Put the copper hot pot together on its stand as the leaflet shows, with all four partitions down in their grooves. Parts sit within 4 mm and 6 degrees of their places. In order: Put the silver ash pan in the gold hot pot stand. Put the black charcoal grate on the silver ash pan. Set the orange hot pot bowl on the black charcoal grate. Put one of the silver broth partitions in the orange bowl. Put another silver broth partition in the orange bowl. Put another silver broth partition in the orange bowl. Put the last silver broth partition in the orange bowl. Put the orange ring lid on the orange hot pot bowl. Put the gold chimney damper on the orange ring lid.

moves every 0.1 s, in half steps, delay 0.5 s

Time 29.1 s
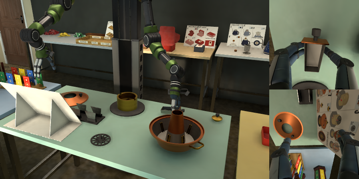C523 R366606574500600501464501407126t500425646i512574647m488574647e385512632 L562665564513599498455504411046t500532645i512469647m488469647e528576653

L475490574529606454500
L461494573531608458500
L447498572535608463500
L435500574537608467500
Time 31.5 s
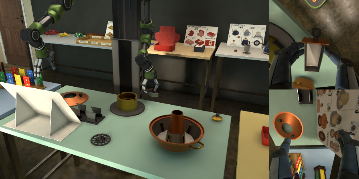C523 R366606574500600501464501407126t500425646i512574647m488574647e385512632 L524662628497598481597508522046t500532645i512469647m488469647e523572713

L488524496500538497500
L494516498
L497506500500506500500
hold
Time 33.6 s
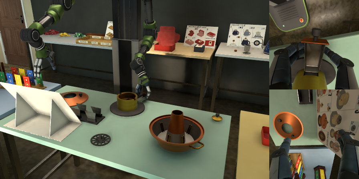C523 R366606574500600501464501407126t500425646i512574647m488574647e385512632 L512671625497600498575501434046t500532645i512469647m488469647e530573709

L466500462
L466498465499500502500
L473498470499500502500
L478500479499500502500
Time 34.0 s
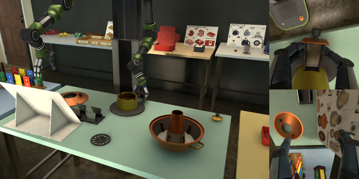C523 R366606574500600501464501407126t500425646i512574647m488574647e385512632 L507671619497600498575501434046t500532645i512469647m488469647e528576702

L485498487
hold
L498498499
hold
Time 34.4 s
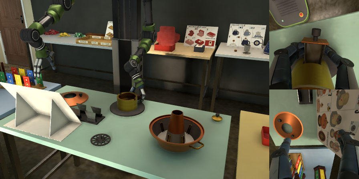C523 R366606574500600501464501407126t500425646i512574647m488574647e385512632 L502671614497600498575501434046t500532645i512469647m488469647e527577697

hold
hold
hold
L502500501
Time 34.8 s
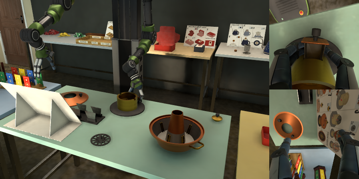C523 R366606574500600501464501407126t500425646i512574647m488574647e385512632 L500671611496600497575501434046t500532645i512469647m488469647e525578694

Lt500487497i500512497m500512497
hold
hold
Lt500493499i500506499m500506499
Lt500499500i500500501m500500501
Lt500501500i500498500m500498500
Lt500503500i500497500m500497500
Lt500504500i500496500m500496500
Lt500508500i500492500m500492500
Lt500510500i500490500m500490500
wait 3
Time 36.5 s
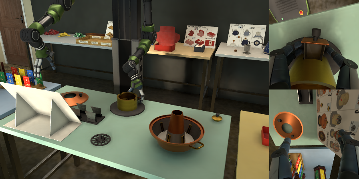C523 R366606574500600501464501407126t500425646i512574647m488574647e385512632 L500672611496600497575501434069t500544646i512458647m488457647e525578694

L507498508495500504500
L519498521487500508500
L531498538480500513500
L540498554477498515500
L537496565478498513500
L525496571484500511500
L511498570491500506500
L500500567
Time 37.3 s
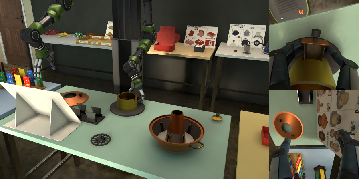C523 R366606574500600501464501407126t500425646i512574647m488574647e385512632 L501671613494600494575500434071t500545646i512457647m488456647e527577699

L490500554
L480500537
L472500514
L468500493502502501500
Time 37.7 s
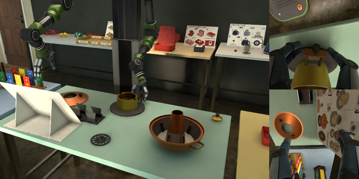C523 R366606574500600500464501407126t500425646i512574647m488574647e385512632 L506671621487598483576498435071t500545646i512457647m488456647e532573709

L467500478
L467500471
L468498469
L470498470
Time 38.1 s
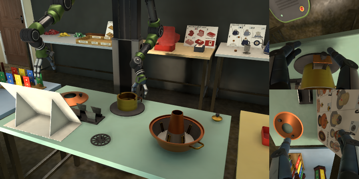C523 R366606574500600501464501407126t500425646i512574647m488574647e385513632 L505671630486597481576498435071t500545646i512457647m488456647e541570712

L475498474
L480498480
L490500487
L495498494
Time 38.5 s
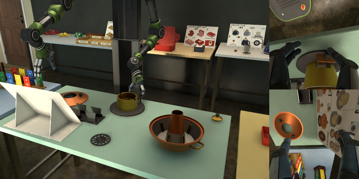C523 R366606574500600501464501407126t500425646i512574647m488574647e385513632 L500671628486597482575499434071t500545646i512457647m488456647e541572707

hold
hold
L499500502
hold
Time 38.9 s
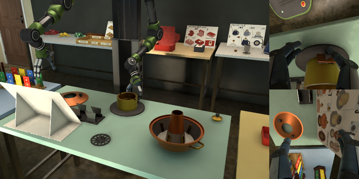C523 R366606574500600501464501407126t500425646i512574647m488574647e385512632 L495671623486597482575499434071t500545646i512457647m488456647e537574702

R502498501499500502500 L500500503t500496500i500504500m500504500
R500498487492506507500 L504498505t500488500i500511500m500512500
R499498467483512513500 L505494506t500496500i500503500m500503500
R499494437473522520500 L507486508t500491499i500507499m500506499
R501492418465528524500 L506474509t500486497i500511498m500511498
R501490418466530522500 L507460510502500501500t500497500i500503500m500504500
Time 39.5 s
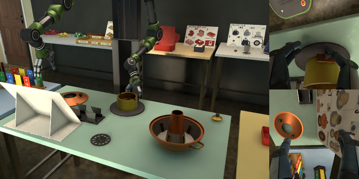C523 R366606574500600501464501407126t500425646i512574647m488574647e385512632 L494671622486597482575499434071t500545646i512457647m488456647e537574702

R503488432470526517500 L507450510t500498500i500502500m500503500
R501490458 L507450508t500504502m500498501
R500492480489508504500 L505456506
L502470507
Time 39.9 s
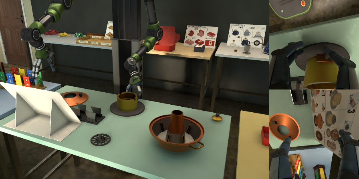C523 R366606569495600494459492409126t500425646i512574647m488574647e386510631 L495670623486597482575499434058t500538645i512463647m488463647e538574703

R500498503
L500494503
hold
hold
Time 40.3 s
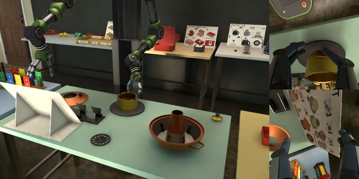C523 R365604557482596479448473419126t500425646i512574647m488574647e388509630 L496663624485597483575500434046t500532645i512468646m488469646e540572706

hold
hold
hold
B504505504
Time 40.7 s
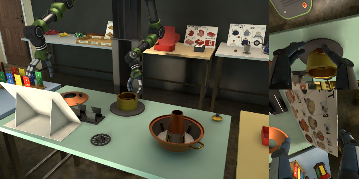C523 R365604556481596478447471420126t500425646i512574647m488574647e389510630 L496660625485597483575500434048t500533646i512468646m488468647e541571708

B512513510
B521522518
B528531525
B534539531
B540545536
B543549539
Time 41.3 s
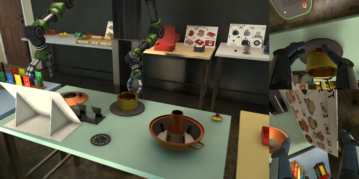C523 R367604554482596477448471420126t500425646i512574647m488574647e391510626 L498659624486597483576499435048t500533646i512468646m488468647e542571706

B545551541
B545552541
R501494508499500502500 B544550541
B540546538
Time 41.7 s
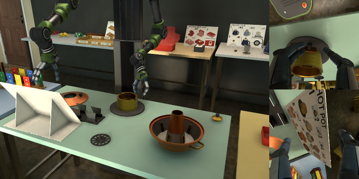C523 R387604531483596476454471416126t500425646i512574647m488574647e408510602 L513660610487597482580500440048t500533646i512468646m488468647e552571695

B536541533
B530534527
B523526521
B515516514
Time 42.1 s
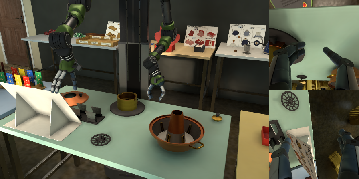C523 R419605501486596475463471412126t500425646i512574647m488574647e428510578 L535660592489597481586500449048t500533646i512468646m488468647e564571683

hold
hold
hold
hold
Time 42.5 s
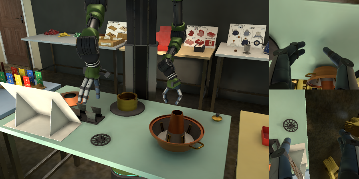C523 R452605476487596473471471409126t500425646i512574647m488574647e453508554 L558660579490597480590500457048t500533646i512468646m488468647e578571672

hold
hold
hold
hold
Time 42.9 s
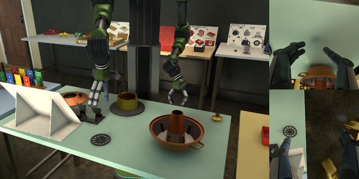C523 R459604471488595473474470408126t500425646i512574647m488574647e459508549 L564660576491597479591500459048t500533646i512468646m488468647e581571670

hold
hold
hold
hold
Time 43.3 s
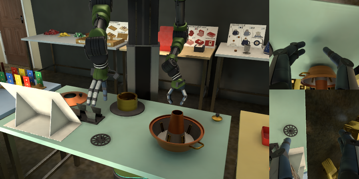C523 R459604471488596473474471408126t500425646i512574647m488574647e459509549 L563660576491597479591500460048t500533646i512468646m488468647e581571669

hold
R490512500495514504500t500504500i500496500m500496500
R480526497490528507500t500512500i500488500m500488500
R472538497486538509500
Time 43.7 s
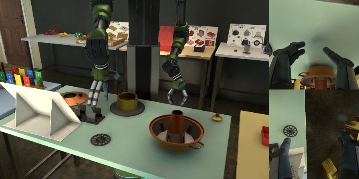C523 R459604471488596473474471408126t500425646i512574647m488574647e459508549 L563660576491597479591500460048t500533646i512468646m488468647e581571669

R471538496484542508500t500511499i500489499m500489499
R471536496484544508500t500511499i500490499m500490499
R471538499484544508500t500511500i500489500m500489500
R471538499485544507500t500512500i500488500m500488500
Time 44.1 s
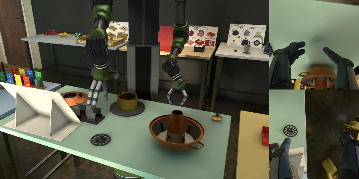C523 R458605471486595472471469409126t500427646i512571647m488571647e459510549 L563660576491597479591500460048t500533646i512468646m488468647e581571669

R473540500484544505500t500513500i500487500m500487500
R472540507485548504500t500512500i500488500m500488500e493592540
R474542515485552504500t500512500i500488500m500488500e493592547
R472546524484556501500t500512500i500488500m500488500e494588545
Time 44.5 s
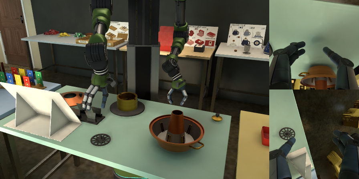C523 R453612470475592469452460422097t500442645i512556646m488556646e458515551 L563660576491597479591500460048t500533646i512468646m488468647e581571669

R475548527484556501500t500512500i500488500m500488500e495564536
R477548528486556499500t500502500i500498500m500498500e495546531
R480548530486556499500t500511498i500492499m500492499e497542528
R483548533485556497500t500502500i500498500m500498500
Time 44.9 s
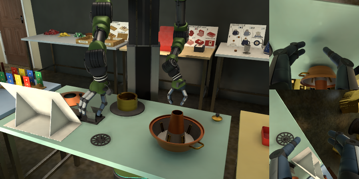C523 R449618469465588469438454437072t500455645i512544646m488544646e457523554 L563660576491597479591500460048t500533646i512468646m488468647e581571669

R487548535486556495500t500511498i500491499m500491499
R488548536486556492500t500500501i500498501m500498501
R490546537486556492500t500507499i500495499m500495499
R493546540487556490500t500497501i500501500m500501500
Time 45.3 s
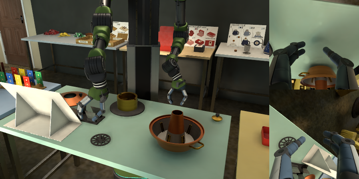C523 R444627473454586476420449468048t500467645i512532647m488532647e456538561 L563660576491597479591500460048t500533646i512468646m488468647e581571669

R497546540486556489500i500501500m500501500
R499546542487556488500
R504546542486556485500
R506542542486556485500
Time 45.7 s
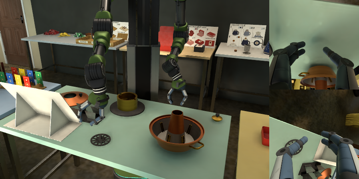C523 R442635478451586485413450499035t500474645i512526646m488526646e455545567 L563660576491597479591500460048t500533646i512468646m488468647e581571669

R509542542487556483500
R512540541487554480500
R513540540487554480500
R516538539487554478500
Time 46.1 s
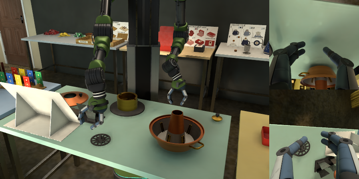C523 R441643485453588495415456530038t500472645i512527646m488527646e455552573 L563660576491597479591500460048t500533646i512468646m488468647e581571669

R519536539487554478500
R521534538486552475500
R523530537486552475500
R522528534486552472500
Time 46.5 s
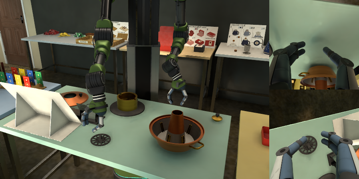C523 R443649491460592502424466555038t500472645i512527646m488527646e454557579 L563660576491597479591500460048t500533646i512468646m488468647e581571669

R525524531486552472500
R526522529487550470500
R525518526487546470500
R517512520491534478500
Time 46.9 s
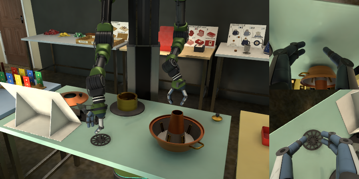C523 R446656498475597505444481581038t500472645i512527646m488527646e454565589 L563660576491597479591500460048t500533646i512468646m488468647e581571669

hold
hold
hold
hold
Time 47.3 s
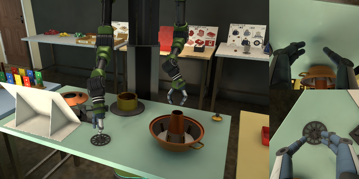C523 R451661503493600503468495595038t500472645i512527646m488527646e454570598 L563660576491597479591500460048t500533646i512468646m488468647e581571669

hold
hold
R502498504
R501498506
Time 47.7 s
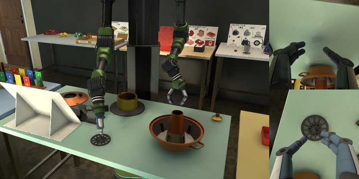C523 R453662504500600500479500598038t500472645i512527646m488527646e454571600 L563660576491597479591500460048t500533646i512468646m488468647e581571669

hold
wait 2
R494510501t500504500i500496500m500496500
R492522501498500499500t500505500
R490538500498502499500i500496500m500496500
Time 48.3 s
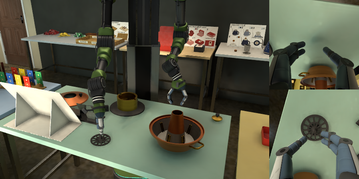C523 R453662504500600500479500598038t500472645i512527646m488527646e454571600 L563660576491597479591500460048t500533646i512468646m488468647e581571669

R492546501t500505500i500496500m500496500
R496544502t500505500i500496500m500496500
R499536502i500496500m500496500
Rt500505500i500496500m500496500
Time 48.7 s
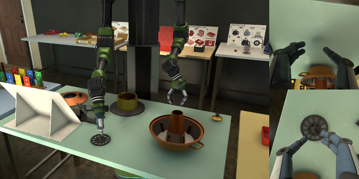C523 R452663505500600500479500598033t500475645i512525646m488525646e454571600 L563660576491597479591500460048t500533646i512468646m488468647e581571669

R500510503t500505500i500496500m500496500
Ri500496500m500496500
R499498502t500505500i500496500m500496500
Rt500505500i500496500m500496500
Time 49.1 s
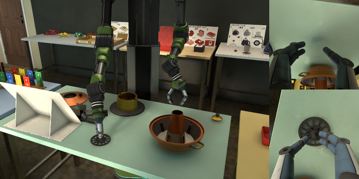C523 R451670504501600500480500598024t500480645i512521646m488521646e453569596 L563660576491597479591500460048t500533646i512468646m488468647e581571669

Rt500505500i500496500m500496500
Rt500499500i500496500m500496500
Ri500496500m500496500
Ri500496500m500495500
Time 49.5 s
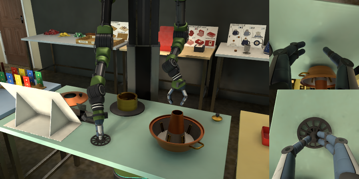C523 R451672504501600500480500598015t500485645i512516646m488516646e453567593 L563660576491597479591500460048t500533646i512468646m488468647e581571669

Ri500495500m500501500
Ri500495500m500501500
Rt500501500i500499500m500499500
Rt500505499i500498499m500495499
hold
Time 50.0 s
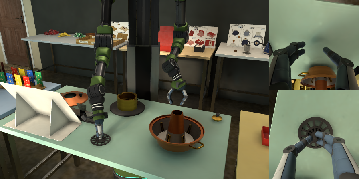C523 R451672504501600500480500598008t500486646i512511647m488512647e453567593 L563660576491597479591500460048t500533646i512468646m488468647e581571669

Rt500505498i500497498
Ri500497498m500496498
Rt500505498i500496498m500495498
hold
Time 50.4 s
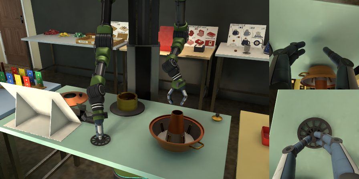C523 R451672504501600500480500598007t500486646i512508647m488511647e453567593 L563660576491597479591500460048t500533646i512468646m488468647e581571669

R500484503t500505498
R500468503t500506498
R502438501m500495498
R500410503
R503390510500496500500i500496499m500493498
R506382519500492500500t500507497i500495498m500493497
R516390546502478501500
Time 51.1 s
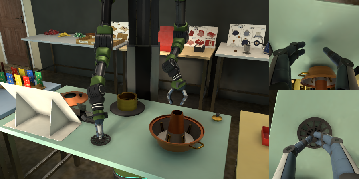C523 R451670504501600500480500598003t500488645i512507646m488509646e453568595 L563660576491597479591500460048t500533646i512468646m488468647e581571669

R527404575502460501500m500492497
R539430609503444502500
R548454627503432502500
R554476639503426502500
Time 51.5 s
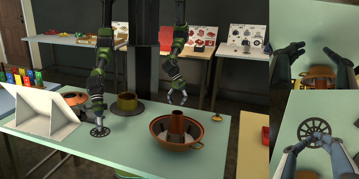C523 R452655505501600499478501598003t500488645i512507646m488509647e454573605 L563660576491597479591500460048t500533646i512468646m488468647e581571669

R556490643504422501500
R557498644504422501500
R556500643504422501500
R555502645503422502500
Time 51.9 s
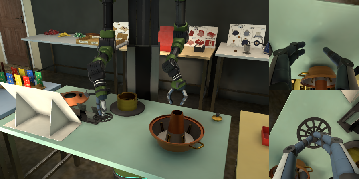C523 R457642520499600500453499589002t500489645i512507646m488509647e455578621 L563660576491597479591500460048t500533646i512468646m488468647e581571669

R555502645503422502500
R556502646503422502500
R556502646502422501500
R554504642502424501500
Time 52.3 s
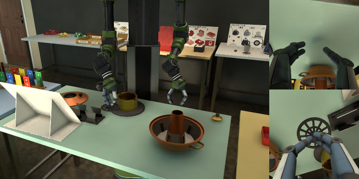C523 R464640540497600501424497565002t500489645i512507646m488509647e456580635 L563660576491597479591500460048t500533646i512468646m488468647e581571669

R551506637502426501500
R548508627502432501500
R545512618502438501500
R533520589502452501500t500507497i500496499
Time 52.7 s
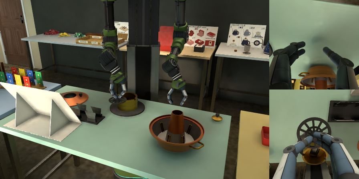C523 R474641567495600500402495521002t500489645i512507646m488509647e456578656 L563660576491597479591500460048t500533646i512468646m488468647e581571669

R522528558502468501500
R511526528
R504518511
hold
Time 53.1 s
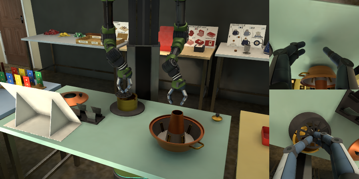C523 R481641586493600498401493486002t500489645i512507646m488509647e452576667 L563660577491597479591500460048t500533646i512468646m488468647e581571669

hold
hold
hold
hold
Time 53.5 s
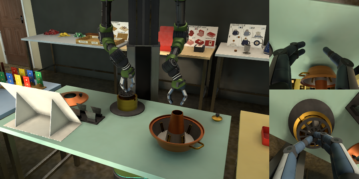C523 R485645595493600497405492468002t500489645i512507646m488509647e446574672 L563660577491597479591500460048t500533646i512468646m488468647e581571669

hold
hold
R501498498
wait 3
R500506500500498500500m500491496
R501516498497496500500
R501528498
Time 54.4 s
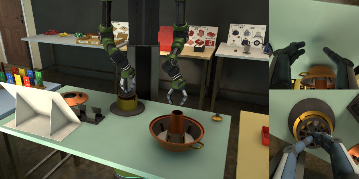C523 R485646595493600497405493468002t500489645i512507646m488509647e446574672 L563660577491597479591500460048t500533646i512468646m488468647e581571669

R501538498
R500544500
R502546501
R502544501
R502538501
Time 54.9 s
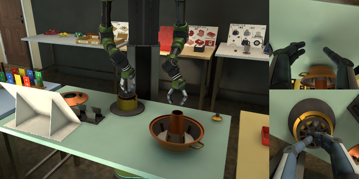C523 R485648595493600497406493467002t500489645i512507646m488509647e446574671 L563660577491597479591500460048t500533646i512468646m488468647e581571669

R500526500
hold
hold
hold
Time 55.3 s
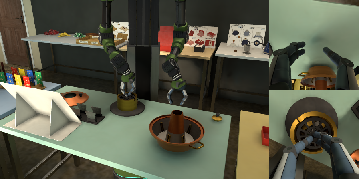C523 R485655595493600496406492467002t500489645i512507646m488508646e447575669 L563660577491597479591500460048t500533646i512468646m488468647e581571669

R499498502t500505498i500498499m500493497
R499494502t500502499i500499499m500498499
R499484502t500499500i500501500m500501500
R500470500t500498500i500502500m500502500
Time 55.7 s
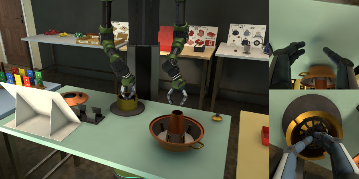C523 R485659595493600496406492467002t500489645i512507646m488508646e447575668 L563660577491597479591500460048t500533646i512468646m488468647e581571669

R500454500t500497500i500504500m500503500
R504444495t500496500i500504500m500504500
R517438473502506497500t500488500i500514500m500513500
R534438443502514494500t500487500i500517500m500515500
R555444409503522490500
R568454384505526486500
